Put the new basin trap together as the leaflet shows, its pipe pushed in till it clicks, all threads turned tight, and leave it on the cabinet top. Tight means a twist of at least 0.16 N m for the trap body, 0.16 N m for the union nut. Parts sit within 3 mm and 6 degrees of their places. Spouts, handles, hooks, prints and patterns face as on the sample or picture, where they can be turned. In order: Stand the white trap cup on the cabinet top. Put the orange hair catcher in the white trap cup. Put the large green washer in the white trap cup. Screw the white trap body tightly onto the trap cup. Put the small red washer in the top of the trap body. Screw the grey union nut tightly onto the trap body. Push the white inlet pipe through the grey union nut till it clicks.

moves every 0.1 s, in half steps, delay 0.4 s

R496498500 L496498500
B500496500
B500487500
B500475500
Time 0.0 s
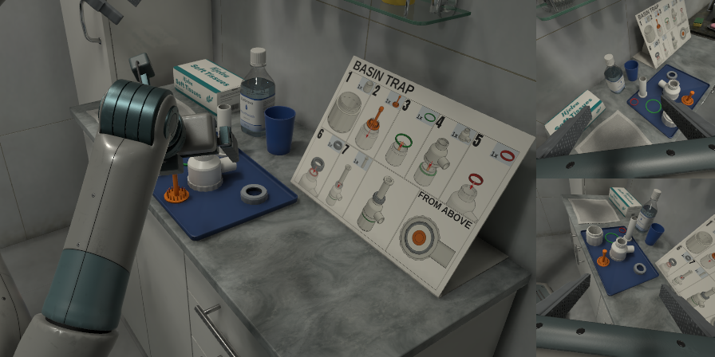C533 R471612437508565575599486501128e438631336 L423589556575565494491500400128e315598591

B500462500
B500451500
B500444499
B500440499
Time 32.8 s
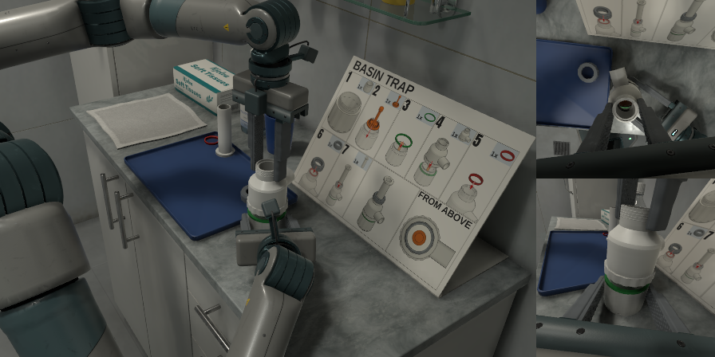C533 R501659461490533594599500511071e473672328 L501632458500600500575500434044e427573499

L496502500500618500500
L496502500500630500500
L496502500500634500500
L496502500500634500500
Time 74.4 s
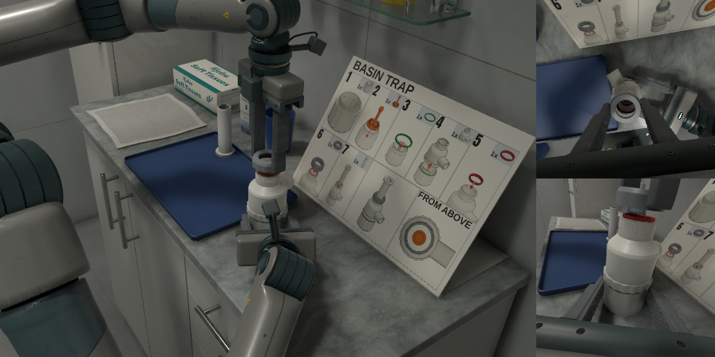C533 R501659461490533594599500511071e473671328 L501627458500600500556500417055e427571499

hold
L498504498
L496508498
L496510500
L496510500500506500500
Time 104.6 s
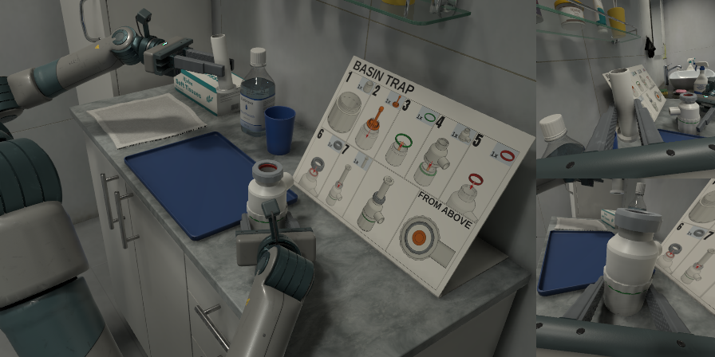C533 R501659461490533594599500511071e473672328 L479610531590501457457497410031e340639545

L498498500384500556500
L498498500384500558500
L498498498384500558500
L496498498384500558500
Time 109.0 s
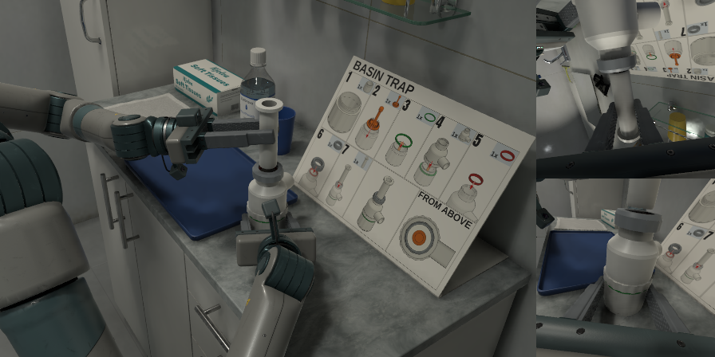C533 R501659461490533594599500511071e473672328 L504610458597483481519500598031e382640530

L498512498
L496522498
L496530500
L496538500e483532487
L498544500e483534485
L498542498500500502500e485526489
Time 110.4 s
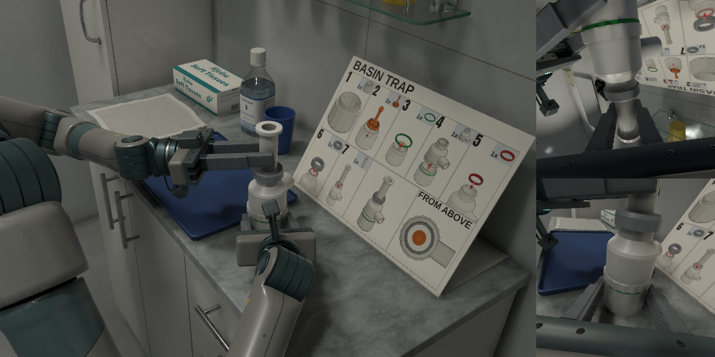C533 R501659461490533594599500510071e473671328 L505621457597483481519499598031e378649526

L498528502501500508500
L498520502
L498516500500500506500
L498514500
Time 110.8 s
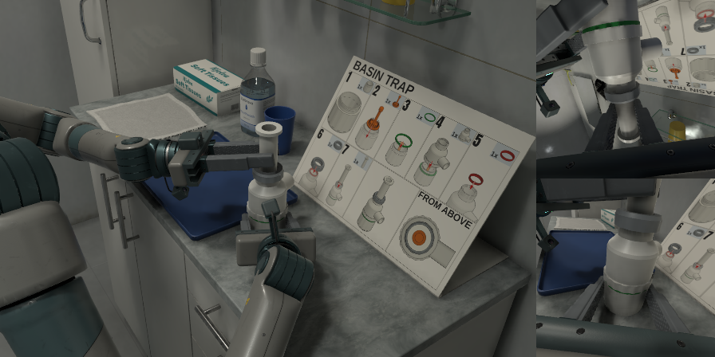C533 R501659461490533594599500510071e473671329 L505621457597483481519500598031e378649526

hold
hold
L498508500500500504500
L498504500500500502500
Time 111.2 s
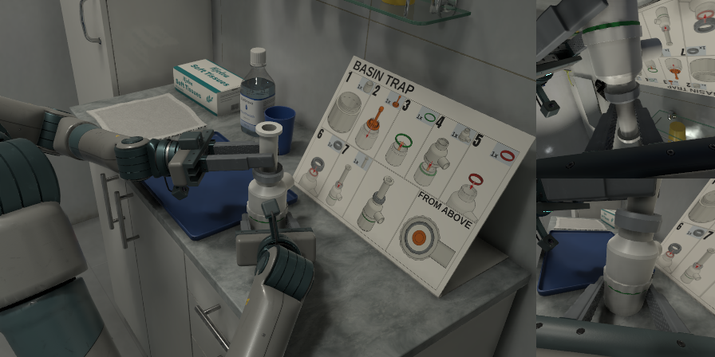C533 R501659461490533594599500510071e473672328 L505621457597483481519500598031e378649526

L498498500500500500500
L496494500
hold
L496492500500500498500
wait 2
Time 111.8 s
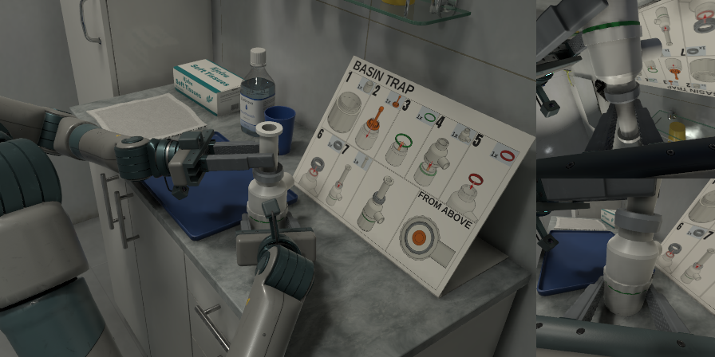C533 R501659461490533594599500510071e473671328 L505621457597483481519500598031e378649526

hold
R498500498500500500521 L498496500500500498525
hold
hold
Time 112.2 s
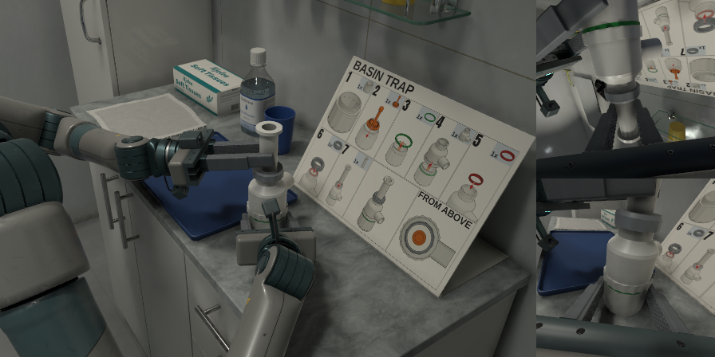C533 R501659461490533594599500511071e473671328 L505621457597483481519500598031e378649526

hold
hold
hold
R498498498 L494498500
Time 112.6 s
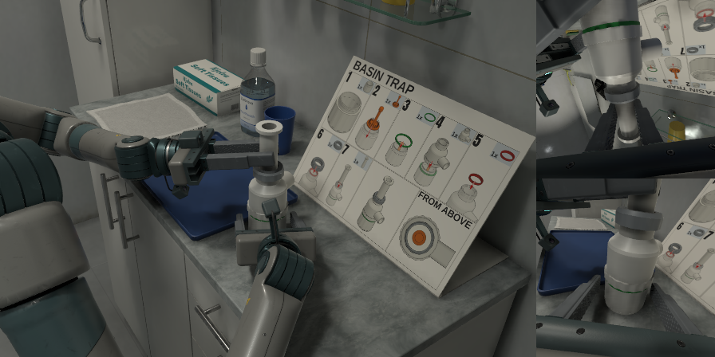C533 R501659461490533594599500511092e473671328 L505621458597483481519500598031e378649526

R499492486 L480500503
R500486470 L460504507
R501482454 L441504510
R502480446 L425496513e446500528
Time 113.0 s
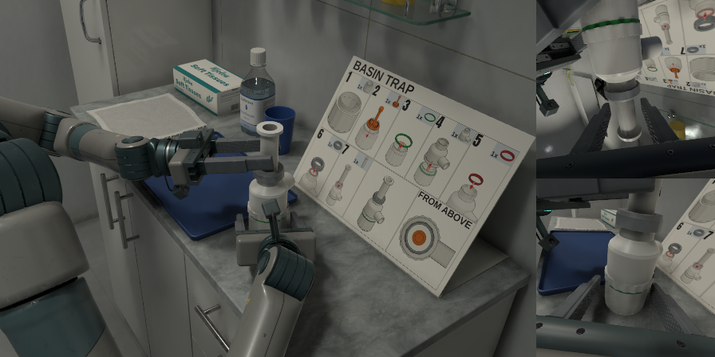C533 R501659461490533594599500511092e473671328 L505621458597482481519500598056e378649526

R504476440 L417476516
R505470433 L415460516
R505460423 L425454513
R506452417 L443462510
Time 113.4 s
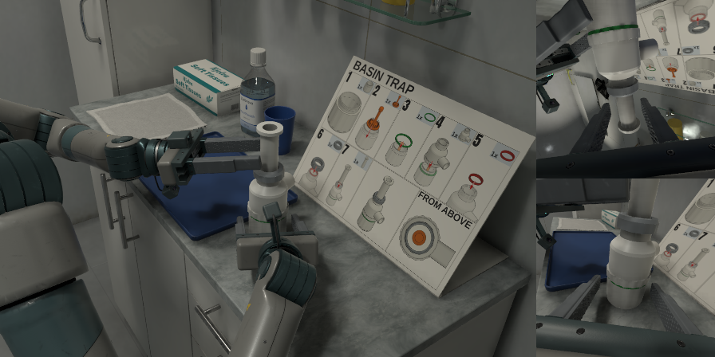C533 R501657456490533594599500510092e472670324 L498622459597483481519500598056e373651527

R505454425 L464476504500500500500
R504462444
R500476468
R499488486
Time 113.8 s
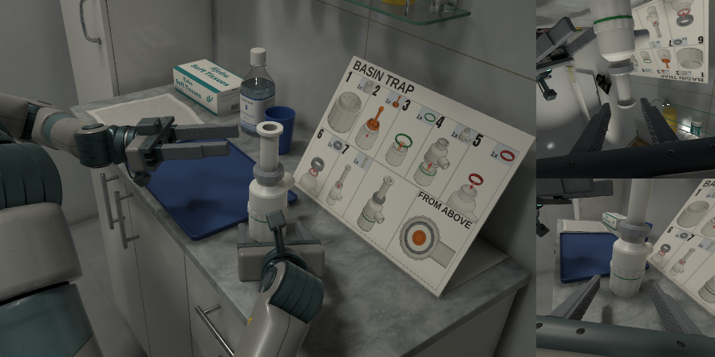C533 R503652443490533594599500510092e469664315 L484616461597483481519500598056e364647534

hold
hold
hold
hold
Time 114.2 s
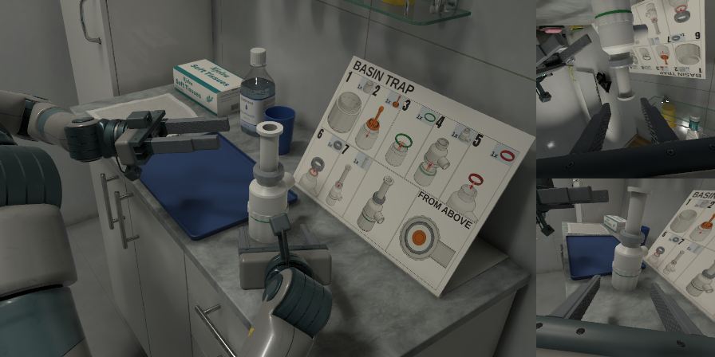C533 R504646434490533594599500510092e467660308 L482614462597483481519500598056e362645536

hold
hold
hold
hold
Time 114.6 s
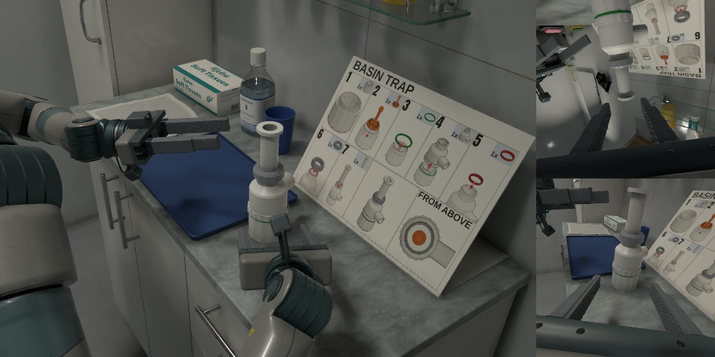C533 R504646434490533594599500511092e467660308 L482614462597483481519500598056e362645536

hold
hold
hold
hold
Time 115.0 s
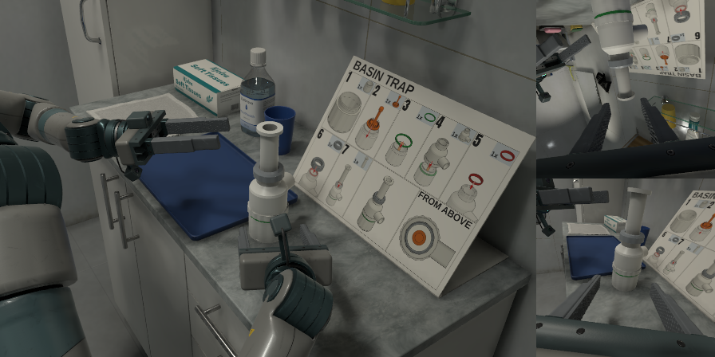C533 R504646434490533594599500511092e467660308 L482614462597483481519500598056e362645536

done
